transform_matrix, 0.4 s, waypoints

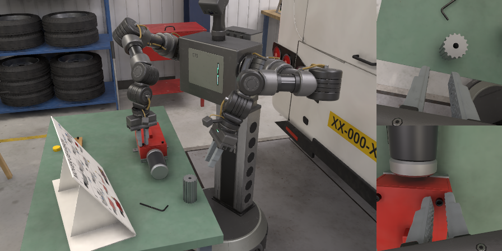R 522 24 928, 0 0 -100, 98 -22 0, 17. L 523 394 1006, 36 -21 -91, -50 -87 0, 27. Base. Camera 1262 1070 1633, -62 -65 -45, -72 69 -1
right matrix: 0.221 0.975 0.002 0.522 0.975 -0.221 -0.001 0.024 0.000 0.002 -1.000 0.928; gripper: 0.017
left matrix: 0.786 -0.500 0.364 0.523 -0.454 -0.866 -0.210 0.394 0.421 0.000 -0.907 1.006; gripper: 0.027
base: 0.000 0.000 0.000

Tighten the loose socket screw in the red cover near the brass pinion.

right matrix: -0.631 0.776 0.000 0.522 0.776 0.631 0.001 0.024 0.000 0.001 -1.000 0.928
left matrix: 0.786 -0.500 0.364 0.522 -0.454 -0.866 -0.210 0.393 0.420 0.000 -0.907 1.006
base: 0.000 0.000 0.001
